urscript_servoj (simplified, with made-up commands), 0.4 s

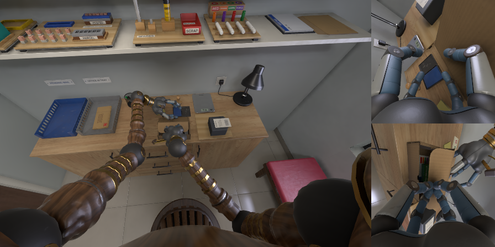R joints -39 -6 0 120 -25 -72 77, 590 30 987, 74 8 -67, 55 -65 53, 6, tips 0 -13 179, 13 0 179, 0 13 179, -13 0 179. L joints -10 35 20 55 43 -94 -5, 784 10 941, 0 -81 -58, -100 0 -1, 79, tips 0 49 178, 50 0 179, 0 -50 178, -50 0 179. Torso joints 521. Base. Head -5 55. Camera 108 -6 1755, 57 -5 -82, -9 -100 0
right: servoj([-0.6883, -0.1111, -0.0034, 2.0949, -0.4427, -1.2610, 1.3389])
right: rq_move(247)
right: set_thumb([0.000, -0.013, 0.179])
right: set_index([0.013, 0.000, 0.179])
right: set_middle([0.000, 0.013, 0.179])
right: set_ring([-0.013, 0.000, 0.179])
left: servoj([-0.1762, 0.6186, 0.3441, 0.9618, 0.7459, -1.6406, -0.0839])
left: rq_move(152)
left: set_thumb([0.000, 0.049, 0.178])
left: set_index([0.050, 0.000, 0.179])
left: set_middle([0.000, -0.050, 0.178])
left: set_ring([-0.050, 0.000, 0.179])
set_torso([0.521])
set_base([0.000, 0.000, 0.0000])
set_head([-0.0875, 0.9600])

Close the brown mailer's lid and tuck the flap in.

right: servoj([-0.7043, -0.1381, -0.0294, 2.0814, -0.5109, -1.2228, 1.4137])
right: rq_move(249)
right: set_thumb([0.000, -0.012, 0.179])
right: set_index([0.012, 0.000, 0.179])
right: set_middle([0.000, 0.012, 0.179])
right: set_ring([-0.012, 0.000, 0.179])
left: servoj([-0.1768, 0.6167, 0.3434, 0.9622, 0.7449, -1.6373, -0.0884])
left: rq_move(147)
left: set_thumb([0.000, 0.053, 0.179])
set_base([0.000, 0.000, 0.0001])
